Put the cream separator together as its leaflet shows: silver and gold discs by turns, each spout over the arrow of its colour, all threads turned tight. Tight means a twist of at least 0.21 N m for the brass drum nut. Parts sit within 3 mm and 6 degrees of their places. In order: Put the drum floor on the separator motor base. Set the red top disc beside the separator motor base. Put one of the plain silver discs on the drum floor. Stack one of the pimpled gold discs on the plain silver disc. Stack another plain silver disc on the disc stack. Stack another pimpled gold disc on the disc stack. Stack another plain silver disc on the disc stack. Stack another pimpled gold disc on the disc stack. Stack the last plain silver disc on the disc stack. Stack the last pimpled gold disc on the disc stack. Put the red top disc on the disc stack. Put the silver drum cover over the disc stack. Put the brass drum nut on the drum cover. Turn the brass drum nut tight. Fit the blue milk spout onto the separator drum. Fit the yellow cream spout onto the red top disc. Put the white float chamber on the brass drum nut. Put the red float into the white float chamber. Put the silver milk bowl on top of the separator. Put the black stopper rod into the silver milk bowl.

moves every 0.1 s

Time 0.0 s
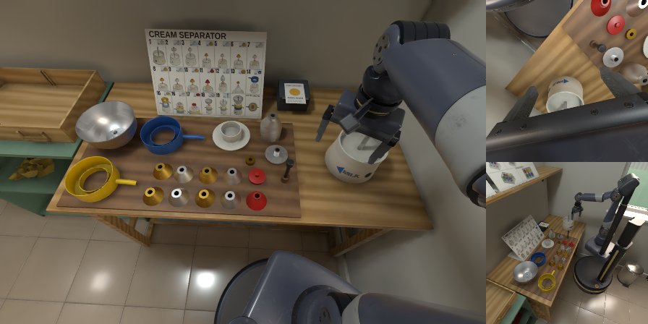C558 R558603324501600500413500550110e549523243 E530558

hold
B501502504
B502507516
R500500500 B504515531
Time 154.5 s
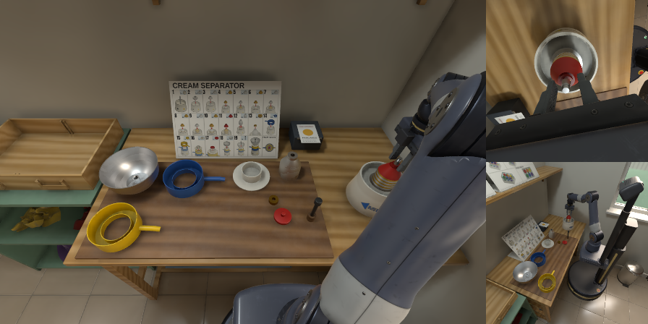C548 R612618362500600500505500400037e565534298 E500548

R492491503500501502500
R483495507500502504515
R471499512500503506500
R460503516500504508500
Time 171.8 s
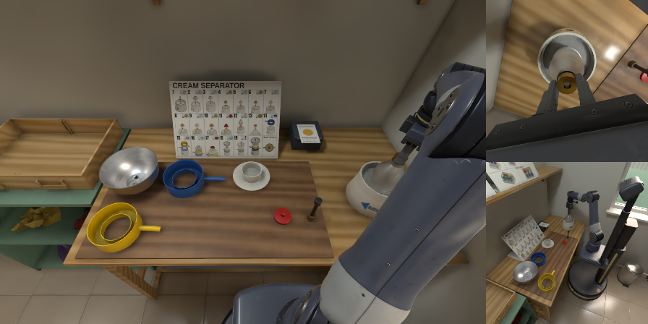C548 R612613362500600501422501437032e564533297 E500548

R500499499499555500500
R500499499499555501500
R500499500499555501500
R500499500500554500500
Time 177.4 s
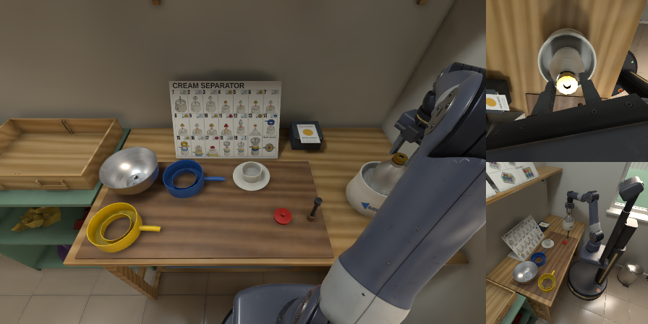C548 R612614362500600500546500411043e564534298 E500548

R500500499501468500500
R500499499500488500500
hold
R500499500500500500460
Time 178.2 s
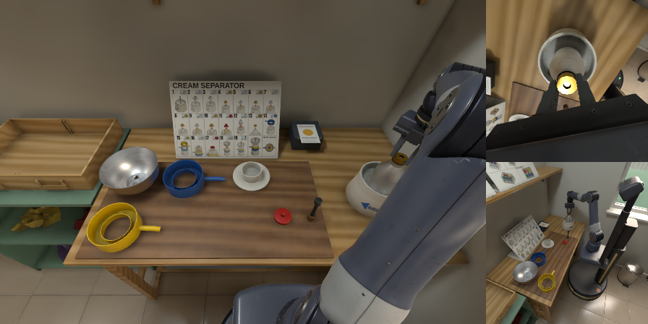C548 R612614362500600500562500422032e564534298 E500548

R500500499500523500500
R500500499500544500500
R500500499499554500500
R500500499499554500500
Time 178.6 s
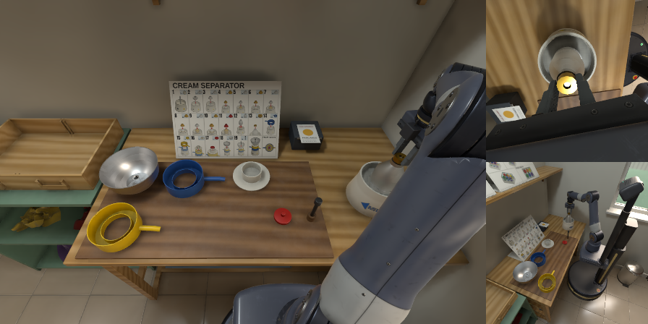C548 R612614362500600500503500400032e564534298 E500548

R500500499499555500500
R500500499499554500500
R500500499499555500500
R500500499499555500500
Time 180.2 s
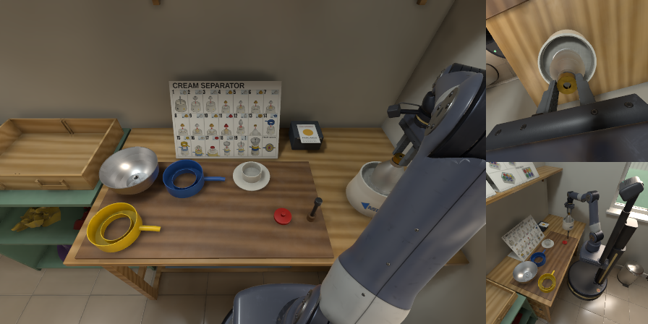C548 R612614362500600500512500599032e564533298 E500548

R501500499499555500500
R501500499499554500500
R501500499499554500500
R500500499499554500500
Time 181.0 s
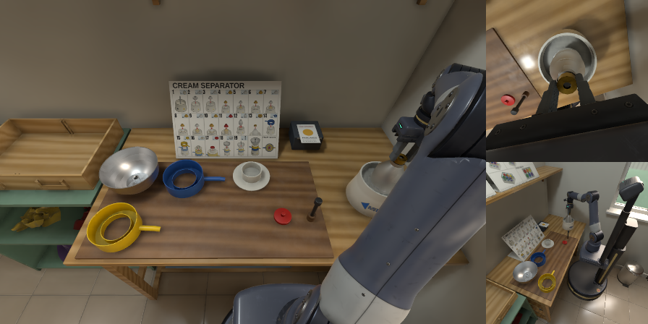C548 R612614363500600500598500482032e564533298 E500548

R500500499499532501500
R500500499500512500500
R500500499500502500500
hold
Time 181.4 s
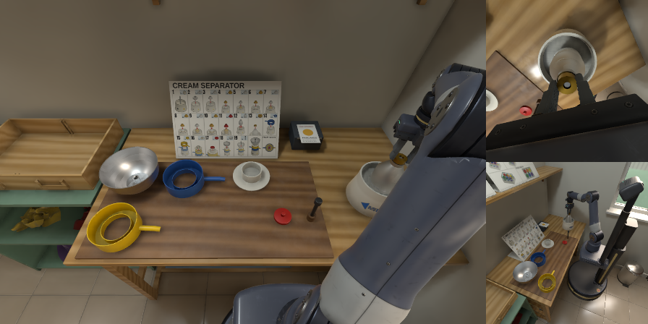C548 R612614363500600500593500463032e564534298 E500548

R500500499500500500511
hold
hold
hold
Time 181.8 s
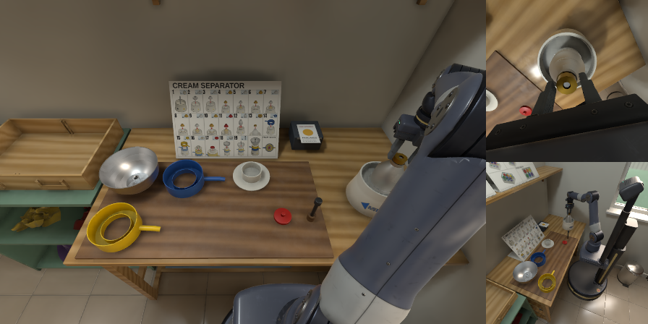C548 R612614362500600500593500463043e564534298 E500548

R500499499500496500500
R500499499500477500500
R499499500500457500500
R499499500501447500500
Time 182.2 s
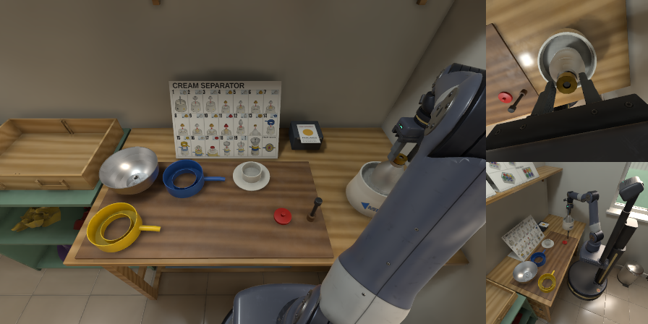C548 R612614363500600500600500505043e564534298 E500548

R500500499501445500500
R500500499500444500500
R500499499500444500500
R499499499501446500500
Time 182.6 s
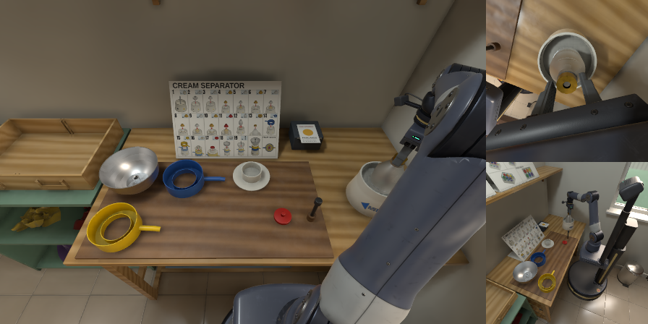C548 R612614362500600500564500577043e564534298 E500548

R500499499501445500500
R500500499500445500500
R500500499500445500500
R500500499500444500500
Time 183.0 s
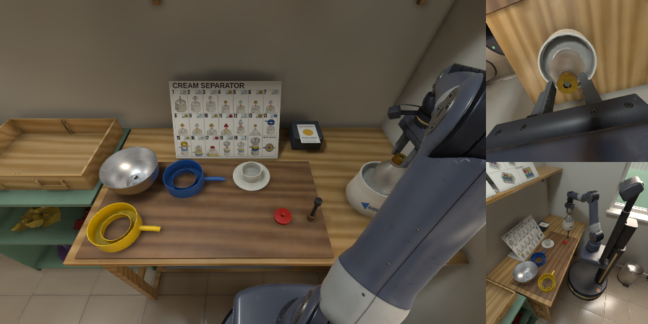C548 R612614362500600500486500599043e564533298 E500548

R500499499500445500500
R500499500501446500500
R500499500501445500500
R500500499500445500500
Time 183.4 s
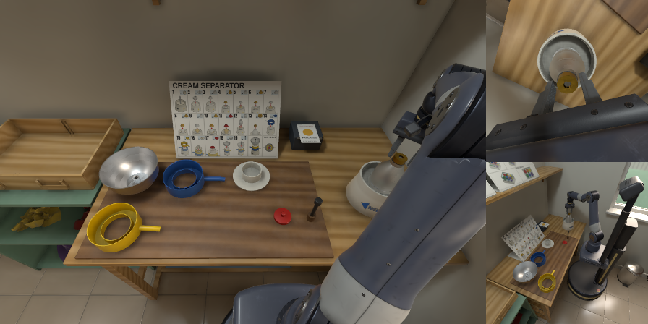C548 R612614362500600500418500558043e564533298 E500548

R500500499500446500500
R500500500500445500500
R500499500501445500500
R500499499501445500500
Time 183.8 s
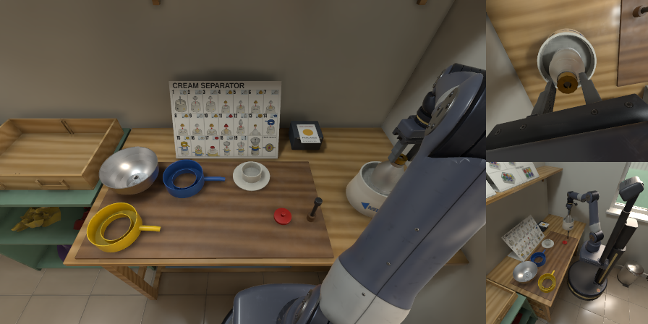C548 R612614362500600500402500479043e564534298 E500548

R500499499501445500500
R500500500500445500500
R500500500500446499500
R500500500501445499500
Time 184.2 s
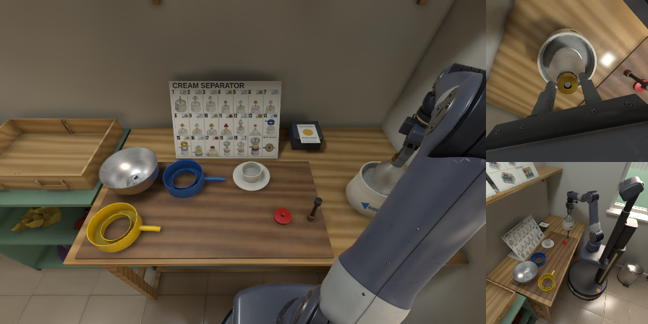C548 R612614362500600500449500414043e564534298 E500548

R500499499501445500500
R500499499500446500500
R499500500500445500500
R499500500500444500500
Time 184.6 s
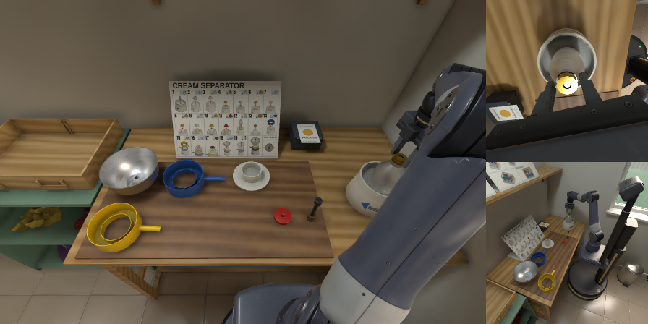C548 R612614362500600500528500404043e564534298 E500548

R500499500501448500500
R500499499501468500500
hold
hold
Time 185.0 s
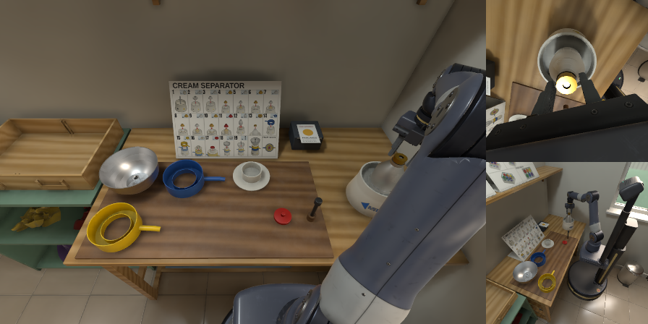C548 R612614362500600500562500422043e564534298 E500548

R500500500500500500460
R500500500500500500460
R500499500500500500461
R500499499
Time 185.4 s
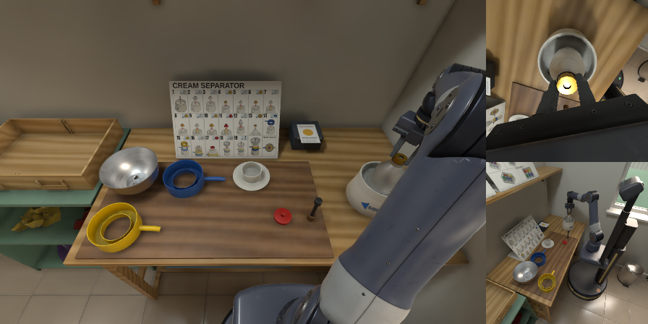C548 R612614363500600500563500422032e564534298 E500548

R500499499500504500500
R500499499500523500500
R500499499500544500500
R500499499499553500500
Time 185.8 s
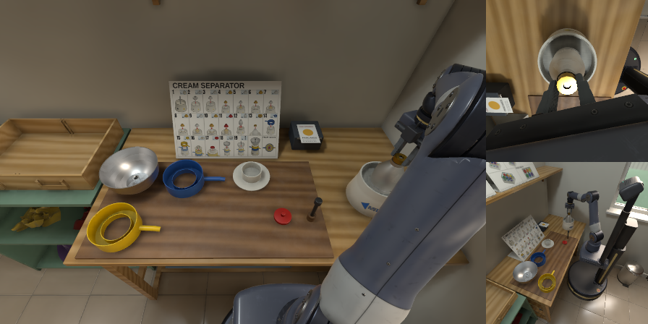C548 R612614362500600500523500403032e564534298 E500548

R500499499499554500500
R500499499499555500500
R500499499499555500500
R500499499499555500500
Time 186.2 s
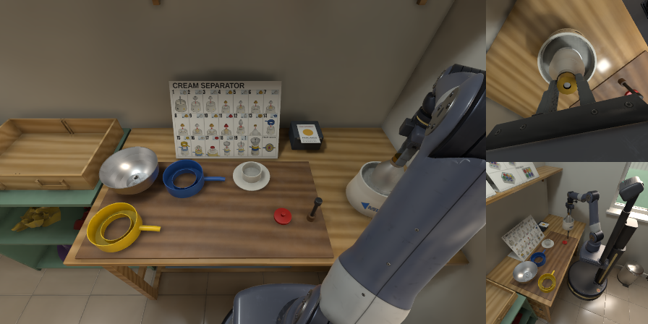C548 R612614362500600501445501416032e564533298 E500548

R500499499499555500500
R500499499499555501500
R500499500499555501500
R500499500499554501500
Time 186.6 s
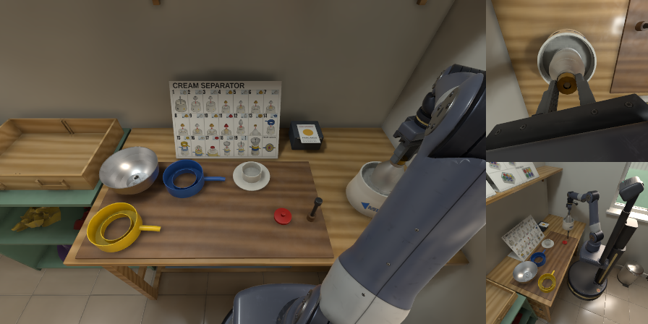C548 R612614362500600500401500483032e564533298 E500548

R500499500499555500500
R500499500500555500500
R500499500500555500500
R500499500500555500500
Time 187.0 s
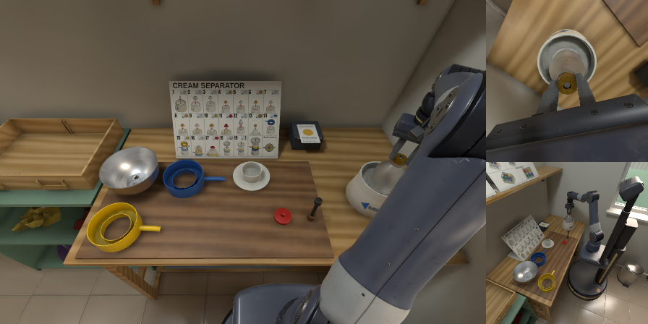C548 R612614362500600500421500562032e564533298 E500548

R500499500500555500500
R501499500500554500500
R501499500500555500500
R501499500499555500500
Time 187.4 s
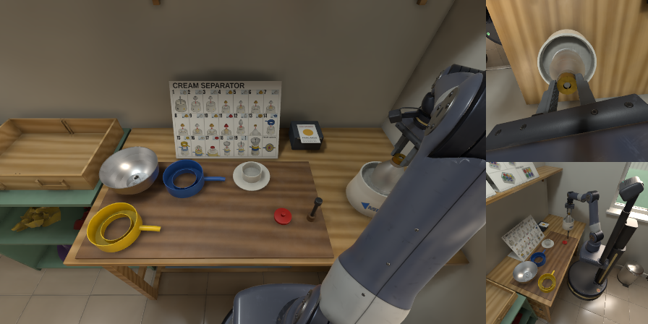C548 R612614362500600500490500600032e564533298 E500548

R501499499499555500500
R501499499500556500500
R501499499499555500500
R501499499499555500500
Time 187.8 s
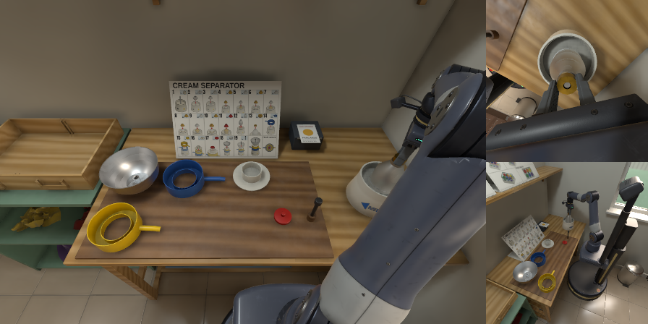C548 R612615362500600500566500575032e564533298 E500548

R501499499499555500500
R501499499499556500500
R500499499499555500500
R500499499499555500500
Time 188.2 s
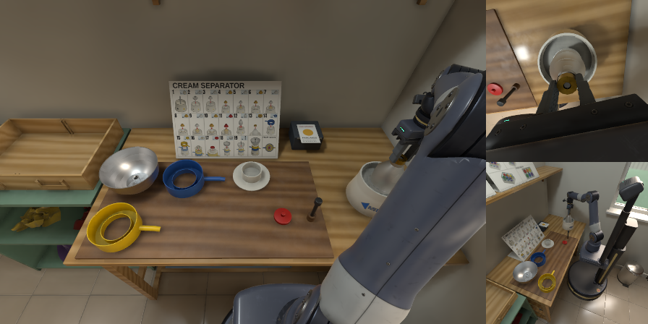C548 R612615363500600500600500502032e564533298 E500548

R500499499499551501500
R500499499500532501500
R500499499500512500500
hold
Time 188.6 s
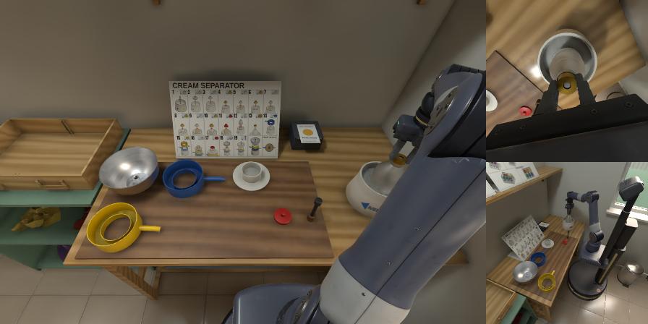C548 R612615363500600500593500464032e564534298 E500548

hold
R500499499500500500511
hold
hold
hold
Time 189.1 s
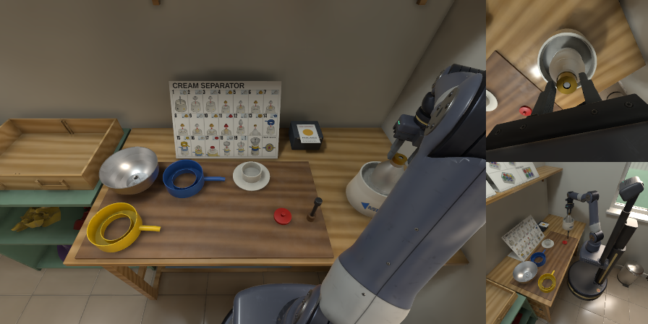C548 R612614363500600500593500464043e564534298 E500548

R500500499500496500500
R499500499500478500500
R499500499500459500500
R499500500500450500500
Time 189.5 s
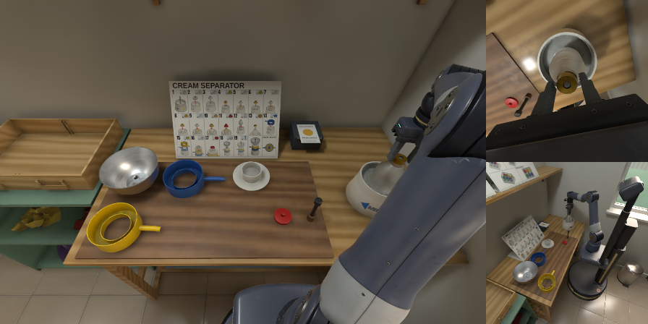C548 R612615362500600500600500494043e564534298 E500548

R500500500501448500500
R500499499501447500500
R500499499500447500500
R499499499500448500500
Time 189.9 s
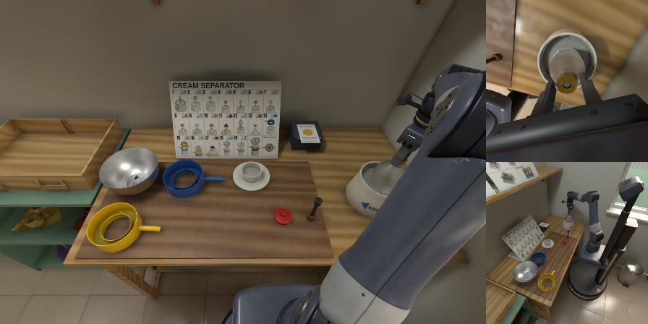C548 R612615362500600500574500567043e564534298 E500548

R499500499500448500500
R500500499501448500500
R500500499500448500500
R500499499500448500500
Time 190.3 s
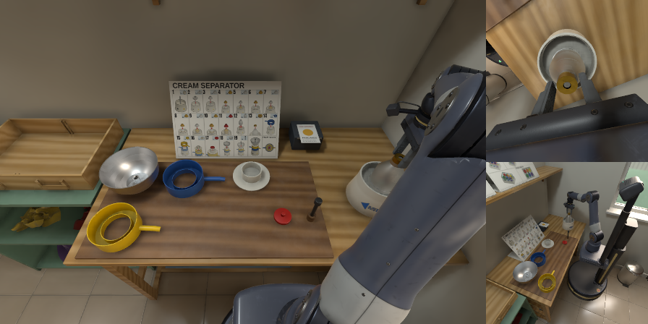C548 R612615362500600500506500600043e564533298 E500548

R500499499500448500500
R500499499500448500500
R500500499500447500500
R500500500501447500500
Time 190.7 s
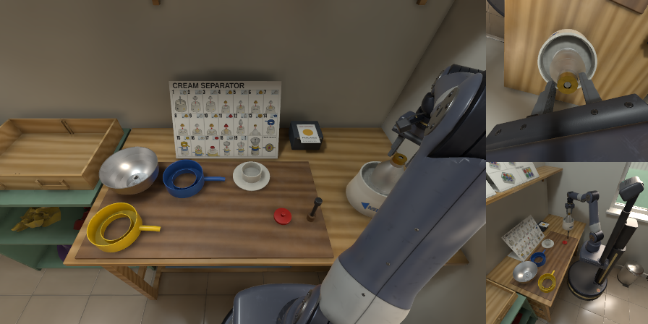C548 R612615362500600500434500575043e564533298 E500548

R500500500501447500500
R500499499500448500500
R500499499500448500500
R500499500500448500500
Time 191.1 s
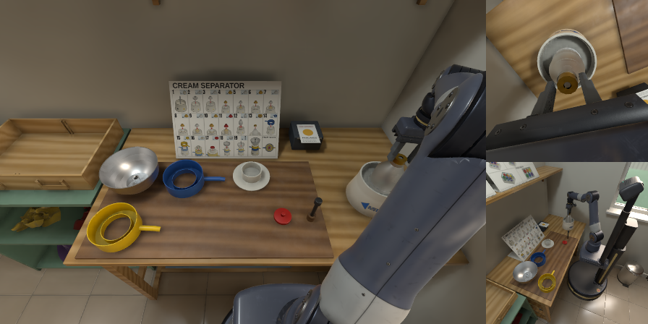C548 R612615362500600500400500506043e564533298 E500548

R500500500500448500500
R500500499500448500500
R500499499501448500500
R500499500501447500500
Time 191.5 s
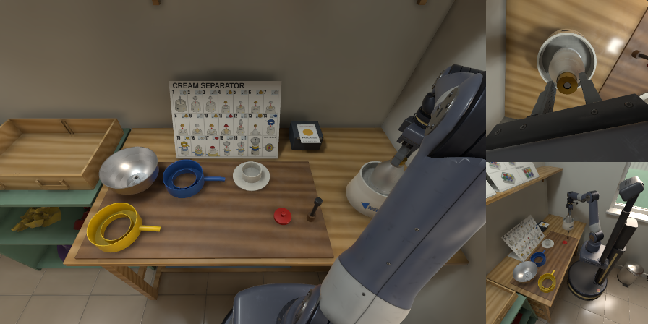C548 R612615362500600500425500434043e564534298 E500548

R500500500501451500500
R500500500500470500500
R500499499500489500500
hold
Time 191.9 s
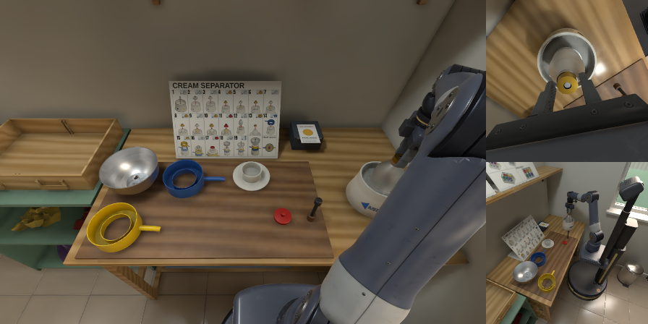C548 R612615362500600500464500407043e565534298 E500548

R500499499500500500460
R500500499500500500460
R500500500500500500460
hold
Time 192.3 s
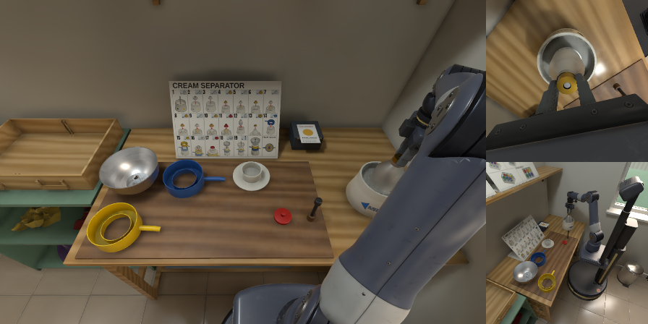C548 R612615362500600500464500407032e565534298 E500548

R500500500500504500500
R500500500500521500500
R500500499500540500500
R500500499500549500500
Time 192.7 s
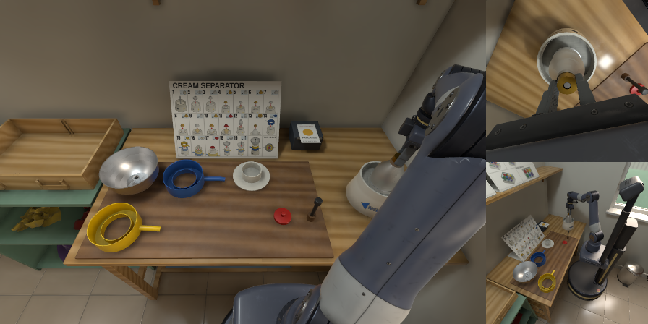C548 R612615362500600500438500422032e565534298 E500548

R500500500499551500500
R500500500499550500500
R500500500499550500500
R500500500500550500500
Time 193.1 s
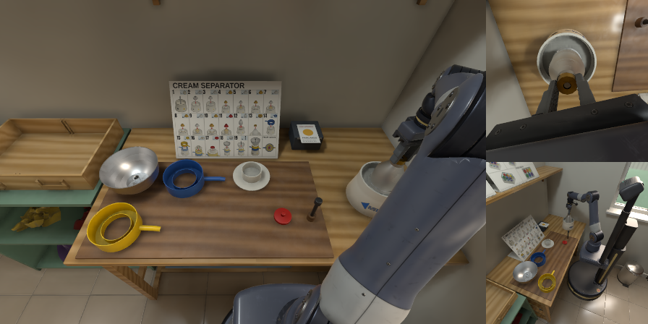C548 R612615362500600500401500487032e564533298 E500548

R500500500500550500500
R500500500500550500500
R500500500499546500500
R500500500499530500500
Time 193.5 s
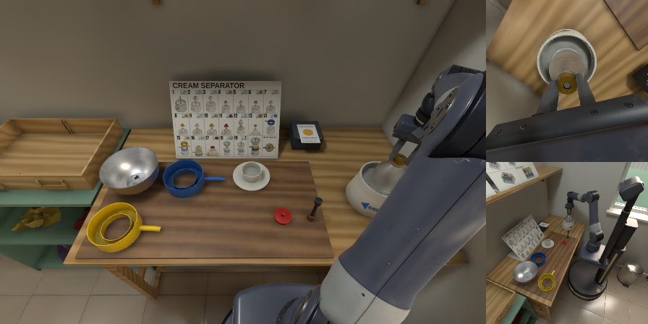C548 R612615362500600500417500555032e564533298 E500548

hold
hold
hold
R501499500500501500514
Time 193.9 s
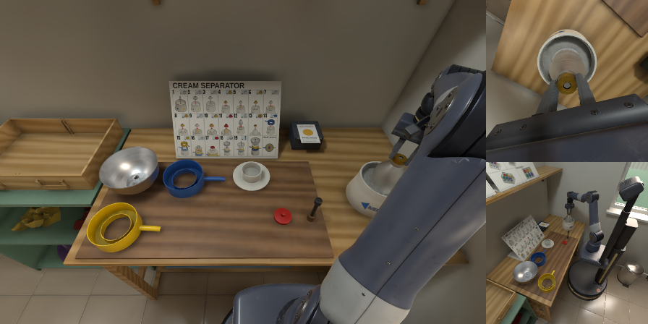C548 R612615362500600500422500563032e564534298 E500548

hold
hold
R499500499
R499497499
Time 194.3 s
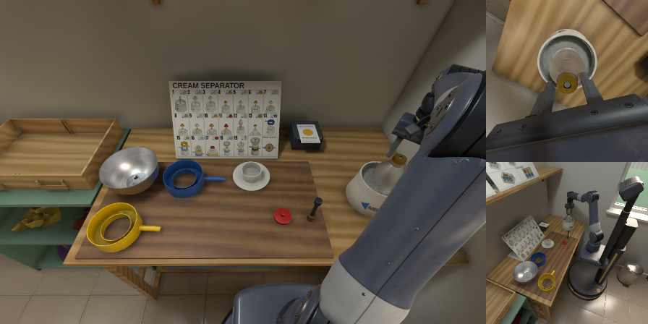C548 R612615362500600500423500564046e564534298 E500548

R500490499
R496485500501499500500
R489482501501497500500
R477485504500494500475
